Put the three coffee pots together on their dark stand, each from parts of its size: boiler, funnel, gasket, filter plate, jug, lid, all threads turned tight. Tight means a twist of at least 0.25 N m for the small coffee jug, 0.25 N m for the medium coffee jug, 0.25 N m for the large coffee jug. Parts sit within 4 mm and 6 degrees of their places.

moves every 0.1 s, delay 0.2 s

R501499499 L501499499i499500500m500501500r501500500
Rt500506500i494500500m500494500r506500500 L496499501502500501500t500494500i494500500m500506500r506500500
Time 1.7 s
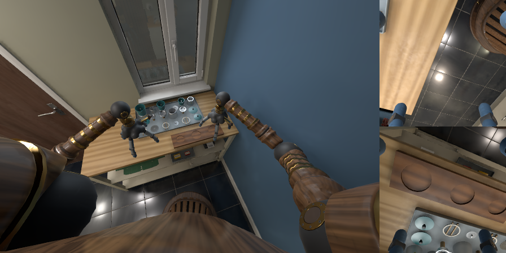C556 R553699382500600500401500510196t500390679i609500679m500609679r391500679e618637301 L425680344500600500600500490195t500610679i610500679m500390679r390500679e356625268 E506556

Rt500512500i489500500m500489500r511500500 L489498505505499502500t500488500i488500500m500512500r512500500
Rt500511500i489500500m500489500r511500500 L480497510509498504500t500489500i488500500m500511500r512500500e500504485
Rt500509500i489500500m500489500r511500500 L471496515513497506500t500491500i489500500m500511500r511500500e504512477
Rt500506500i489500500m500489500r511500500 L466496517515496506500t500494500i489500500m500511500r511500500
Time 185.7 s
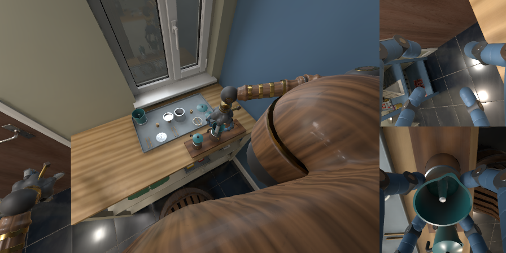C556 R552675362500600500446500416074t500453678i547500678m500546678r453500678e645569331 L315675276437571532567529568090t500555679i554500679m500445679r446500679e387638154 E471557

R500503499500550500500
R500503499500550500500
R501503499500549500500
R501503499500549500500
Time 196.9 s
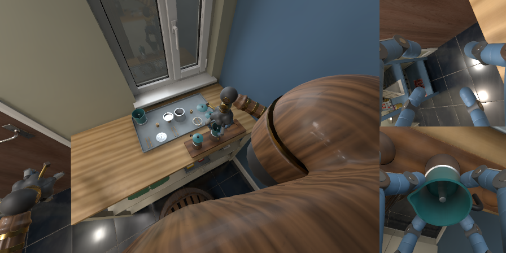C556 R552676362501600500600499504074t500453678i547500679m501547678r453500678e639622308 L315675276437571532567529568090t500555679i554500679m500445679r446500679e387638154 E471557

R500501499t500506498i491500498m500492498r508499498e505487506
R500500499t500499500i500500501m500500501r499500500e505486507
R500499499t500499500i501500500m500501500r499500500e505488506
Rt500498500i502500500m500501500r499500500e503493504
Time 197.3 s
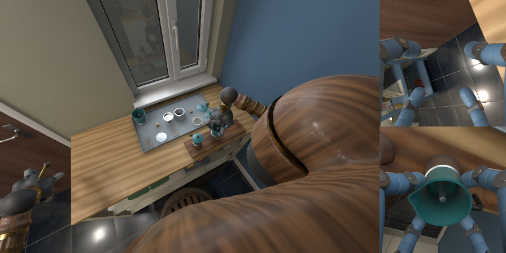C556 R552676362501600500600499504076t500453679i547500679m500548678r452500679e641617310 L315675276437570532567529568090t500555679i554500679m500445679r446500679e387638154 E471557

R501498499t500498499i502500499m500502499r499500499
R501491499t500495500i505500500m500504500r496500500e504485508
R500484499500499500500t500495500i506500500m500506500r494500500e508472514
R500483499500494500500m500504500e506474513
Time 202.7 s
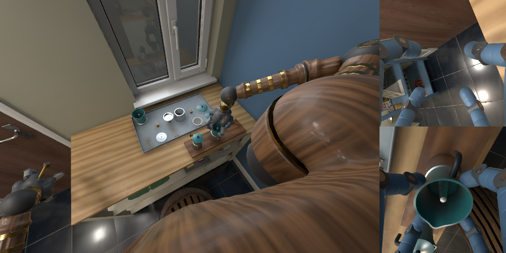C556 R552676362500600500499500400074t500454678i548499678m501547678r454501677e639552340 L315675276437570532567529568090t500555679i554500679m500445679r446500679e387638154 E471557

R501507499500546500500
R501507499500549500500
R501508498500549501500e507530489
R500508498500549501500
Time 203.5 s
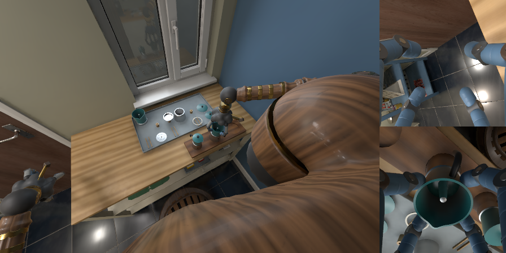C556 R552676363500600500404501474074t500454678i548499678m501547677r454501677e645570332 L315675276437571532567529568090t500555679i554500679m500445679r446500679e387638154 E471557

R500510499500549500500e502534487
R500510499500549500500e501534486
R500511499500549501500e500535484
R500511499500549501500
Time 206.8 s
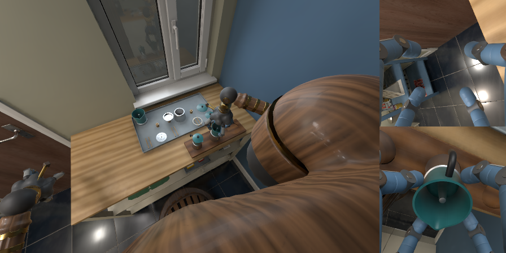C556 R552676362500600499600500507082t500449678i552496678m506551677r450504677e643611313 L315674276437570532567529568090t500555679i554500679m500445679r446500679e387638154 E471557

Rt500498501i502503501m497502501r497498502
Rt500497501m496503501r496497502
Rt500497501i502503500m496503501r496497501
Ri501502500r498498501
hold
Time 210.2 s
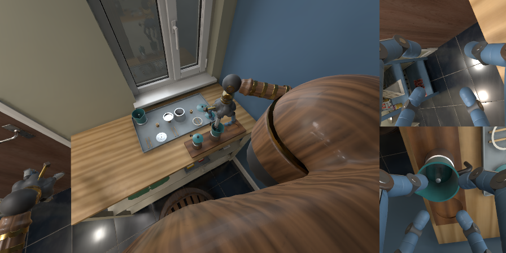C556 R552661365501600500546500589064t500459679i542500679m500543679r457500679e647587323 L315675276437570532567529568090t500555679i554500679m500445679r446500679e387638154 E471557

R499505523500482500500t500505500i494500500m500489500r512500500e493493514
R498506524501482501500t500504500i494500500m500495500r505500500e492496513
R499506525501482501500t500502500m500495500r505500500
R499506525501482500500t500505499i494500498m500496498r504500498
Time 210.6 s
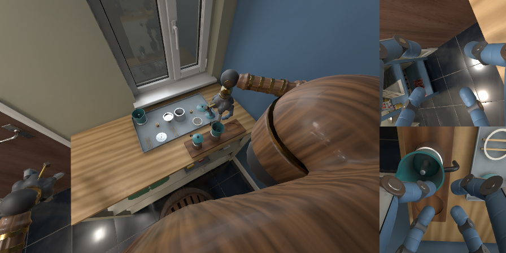C556 R551661374501600500522500597037t500473679i529500679m500530679r470500679e644584329 L315675276437570532567529568090t500555679i554500679m500445679r446500679e387638153 E471557

R498506524500482500500t500501500i498500500m500498500r502500500
R498507524500482500500m500499500
R499507525501482500500
R499506524501482500500e490494514
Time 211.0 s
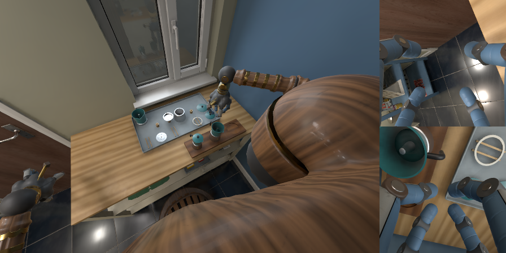C556 R551664386500600499494501600029t500477678i524500678m500525678r475500678e640582335 L315675276437570532567529568090t500555679i554500679m500445679r446500679e387638153 E471557

R499506524501482500500
R498506524501482500500
R498507522501482500500
R499509520501482500500
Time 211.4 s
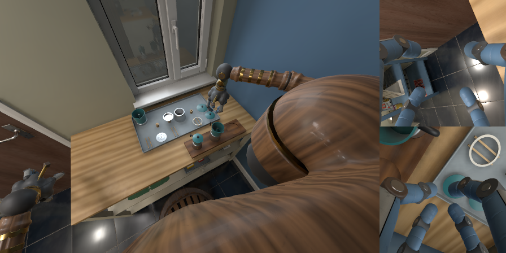C556 R550668397500600500466500594030t500475679i525500679m500525679r475500679e636581341 L315675276437570532567529568090t500555679i554500679m500445679r446500679e387638153 E471557

R499511519501482500500
R499513517501483500500
R499517514501485500500e489504510
R499527514501491500500e488510509
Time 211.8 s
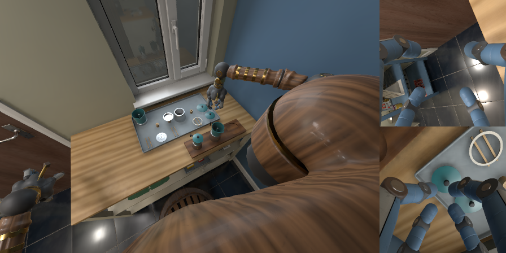C556 R549672407500600500441500581030t500475679i525500679m500525679r475500679e631581346 L315675276437570532567529568090t500555679i554500679m500445679r446500679e387638153 E471557

R499534513e486518508
R499531508
R500522502
R500511498
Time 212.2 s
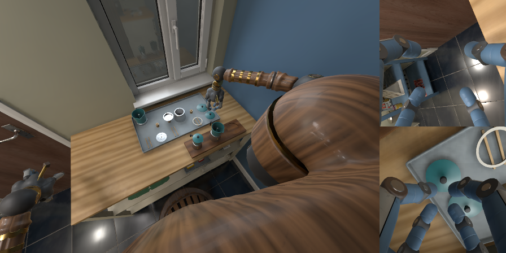C556 R549686414500600500430500572030t500475679i525500679m500525679r475500679e625588350 L315675275437570532567529568090t500555679i554500679m500445679r446500679e387638153 E471557

hold
R500499499500500500500
hold
hold
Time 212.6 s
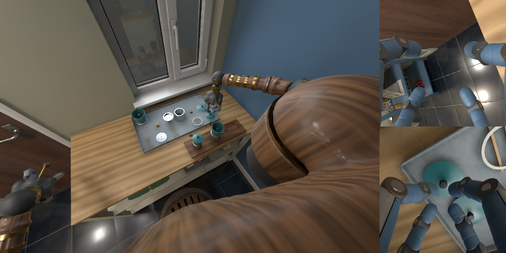C556 R549690415500600500430500572030t500475679i525500679m500525679r475500679e625590349 L315675275437570532567529568090t500555679i554500679m500445679r446500679e387638153 E471557

hold
hold
R501498499
hold
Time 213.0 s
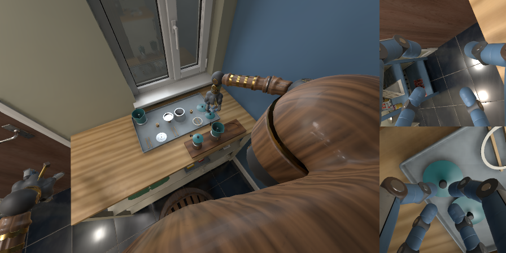C556 R549690415500600500430500572030t500475679i525500679m500525679r475500679e625590350 L315675275437571532567529568090t500555679i554500679m500445679r446500679e387638153 E471557

R500498499
hold
hold
hold
R500509499
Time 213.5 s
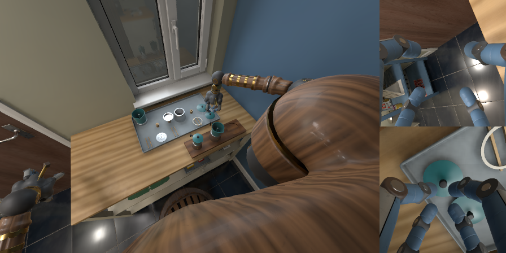C556 R549690415500600500430500572030t500475679i525500679m500525679r475500679e625590350 L315675275437570532567529568090t500555679i554500679m500445679r446500679e387638153 E471557

R500518499
R499524499
R500524499e493512501
R500522499e494509501
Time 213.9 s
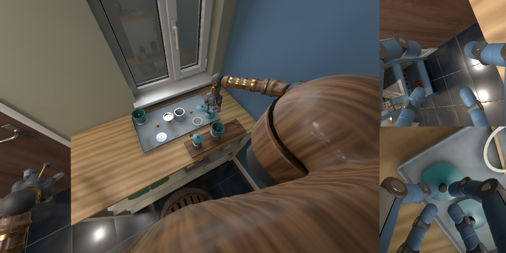C556 R548695415500600500430500572030t500475679i525500679m500525679r475500679e624592350 L315675275437570532567529568090t500555679i554500679m500445679r446500679e387638153 E471557

R500515499
R500508498
hold
hold
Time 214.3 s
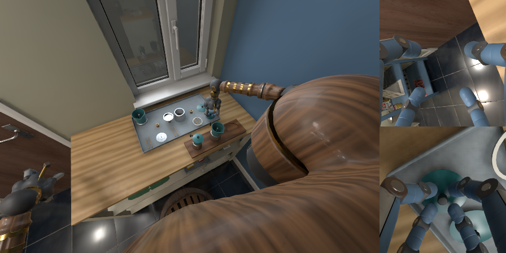C556 R548704415500600500430500572030t500475679i525500679m500525679r475500679e621597350 L315675275437570532567529568090t500555679i554500679m500445679r446500679e387638153 E471557

hold
Rt500505500i494500500m500495500r505500500
hold
Rt500505500i494500499m500495500r505500500
Rt500505500i493500499m500495500r506500500
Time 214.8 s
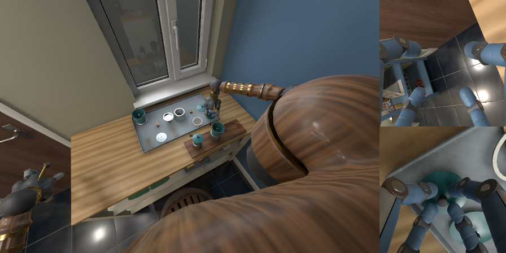C556 R548705415500600500430500572026t500478679i523500680m500523679r477500679e621598349 L315675275437570532567529568090t500555679i554500679m500445679r446500679e387638153 E471557

Rt500505500i494500500m500495500r505500500
Rt500505500i495500500m500495500r506500500
Rt500505500m500494500r506500500
Rt500502499i497500499m500498499r503500499
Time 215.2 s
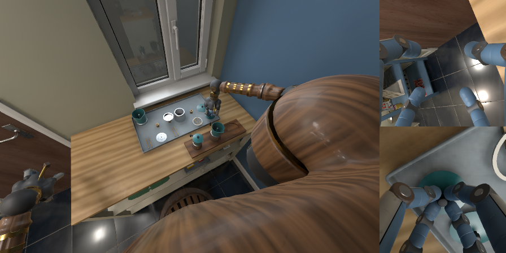C556 R548704415500600500430500572014t500484679i516500680m500517679r482500680e621598349 L315675275437570532567529568090t500555679i554500679m500445679r446500679e387638153 E471557

Rt500507496i489500494m500490494r510500494
Rt500512492i480500488m500483489r518500488
Rt500516490i476500485m500478486r523500485
hold
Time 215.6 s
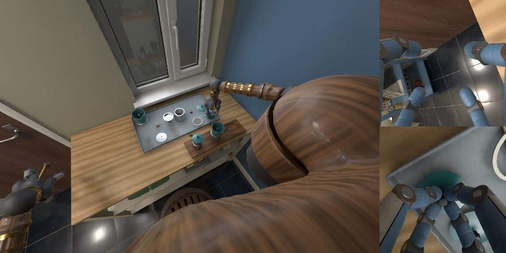C556 R548704415500600500430500572011t500485679i515500679m500516679r484500680e621597350 L315675275437570532567529568090t500555679i554500679m500445679r446500679e387638153 E471557

hold
Rt500514491i478500486
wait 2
R500488499
R500475499
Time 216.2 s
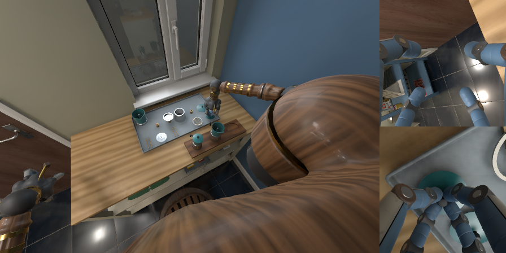C556 R548705415500600500430500572010t500486678i514500679m500515679r485500679e621598349 L315675275437570532567529568090t500555679i554500679m500445679r446500679e387638153 E471557

R501461497
R501452493e511474500
R502449486500498500500e513471498
R502451479500496500500e516473493
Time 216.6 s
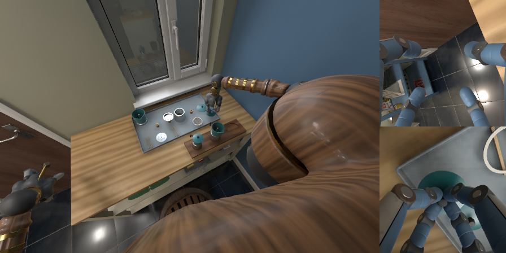C556 R549692414500600500430500572010t500486678i514500679m500515679r485500679e624593349 L315675275437570532567529568090t500555679i554500679m500445679r446500679e387638153 E471557

R502456471499492500500e517475490
R502460463499488500500e518476487
R503466458499486500500e519478484
R504471454499486500500e519479482
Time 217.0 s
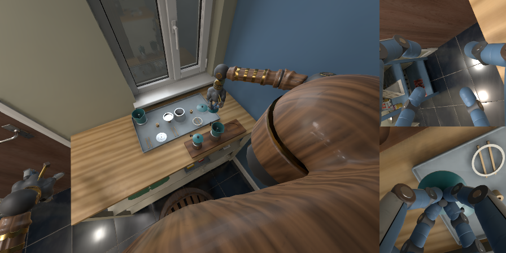C556 R549671404500600501424500565010t500486678i514500679m500515679r485500679e632580346 L315675275437570532567529568090t500555679i554500679m500445679r446500679e387638153 E471557

R504474452499486500500e518481481
R503475452499486500500e517481481
R503477452499486500500e515484481
R503481453498486500500e515486481
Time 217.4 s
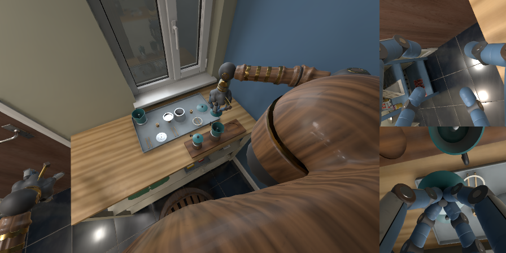C556 R551657381500600502411499545010t500486678i514500679m500515679r485500679e642568335 L315675276437570532567529568090t500555679i554500679m500445679r446500679e387638153 E471557

R503491461498488500500e511493485
R502503471499491500500e507499490
R501516481499495500500
R501525488
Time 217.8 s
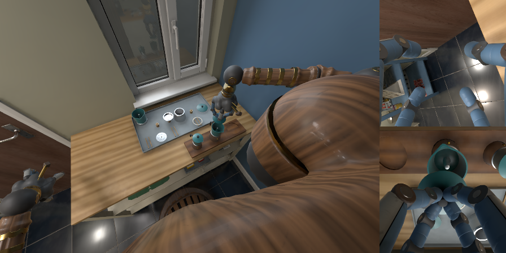C556 R552652366500600501405500530010t500486678i514500679m500515679r485500679e647565329 L315675276437570532567529568090t500555679i554500679m500445679r446500679e387638154 E471557

R501525494
R501520497
R500510498
R500502499
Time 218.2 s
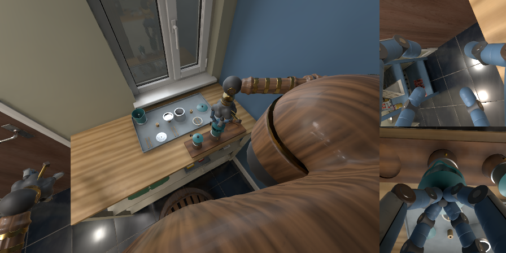C556 R552662362500600500404500527010t500486678i514500679m500515679r485500679e648570327 L315674276437571532567529568090t500555679i554500679m500445679r446500679e387638153 E471557

hold
hold
R500504499
R500508499
R499509499
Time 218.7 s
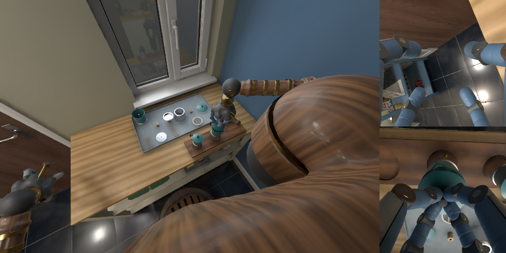C556 R552664362500600500404500527010t500486678i514500679m500515679r485500679e648572327 L315674276437570532567529568090t500555679i554500679m500445679r446500679e387638153 E471557

R500507499
R500504499
hold
hold
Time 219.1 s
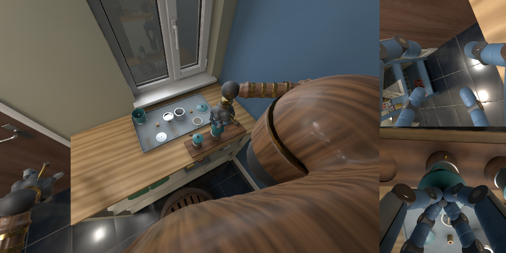C556 R552668362500600500404500527010t500486678i514500679m500515678r485500679e647574327 L315674276437571532567529568090t500555679i554500679m500445679r446500679e387638153 E471557

R501500499
Rt500510494i483500490m499484490r517499490
Rt500504498i494500497m500494497r506500497
R501499499t500499500i501500500m500501500r499500500
R501498499t500499500i501500500m500501500r499500500
R500498499t500498500i502500500m500502500r498500500
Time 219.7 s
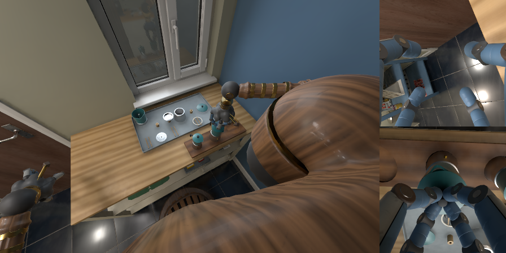C556 R552668362500600500404500527011t500485679i515500679m500516679r484500679e647574327 L315674276437570532567529568090t500555679i554500679m500445679r446500679e387638153 E471557

R500497499t500498499i502500499m500502499r498500499
R500496499t500495499i507500499m500506499r495500499
Rt500490500i511500500m500510500r490500500
hold
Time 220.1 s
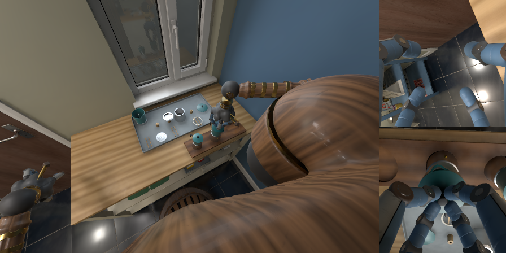C556 R552667362500600500404500527016t500482678i517500679m500518678r482500679e647574327 L315674276437570532567529568090t500555679i554500679m500445679r446500679e387638153 E471557

hold
Rt500498500
R500497499t500497500i503500500m500503500r497500500
R500488499t500492500i508500500m500508500r492500500
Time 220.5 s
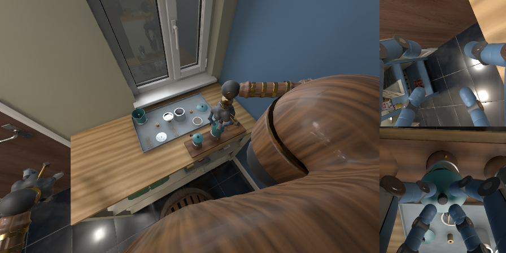C556 R552667362500600500404500527035t500473679i527500679m500527679r473500679e647574327 L315674276437570532567529568090t500555679i554500679m500445679r446500679e387638153 E471557

R500478499t500487500i513500500m500513500r487500500
R499470500t500484500i517500500m500517500r484500500
R496468502t500483500i518500500m500518500r482500500e499479505
R489477507t500484500i517500500m500518500r483500500e492486514
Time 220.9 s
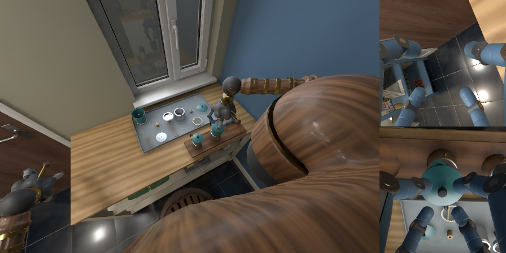C556 R552658362500600500404500527059t500460679i539500679m500539678r461500679e648569327 L315674276437570532567529568090t500555679i554500679m500445679r446500679e387638153 E471557

R483489512i512500500r488500500e486495522
R475503518e479506530
R467512523m500502500e473513536
R463516526e466515539
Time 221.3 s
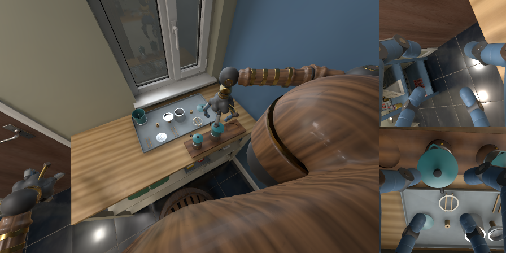C556 R544653368500600500404500527092t500444679i555500679m500556679r445500679e642566336 L315675276437571532567529568090t500555679i554500679m500445679r446500679e387638154 E471557

R462518527e464516537
R462518526e465515533
R462518526e464516530
R462518527e462516528
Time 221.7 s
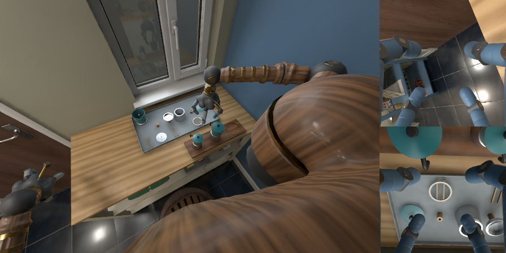C556 R529660378501600499404501527093t500444679i556500679m500556679r444500679e630572349 L315675276437571532567529568090t500555679i554500679m500445679r446500679e387638153 E471557

R462518527e460515526
R461518527e460516523
R462518527e459514521
R462518527e459512519
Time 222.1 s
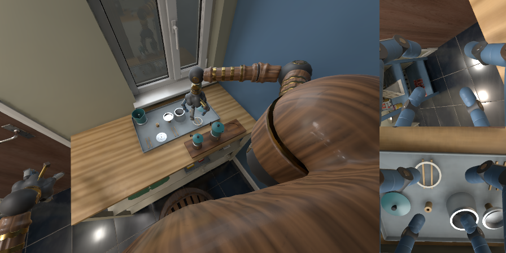C556 R512669390501600499404501527093t500444679i556500679m500556679r444500679e613578362 L315675275437571532567529568090t500555679i554500679m500445679r446500679e387638153 E471557

R462518527e457513517
R464517526e459512514
R467516524e462511511
R475512519e471509507
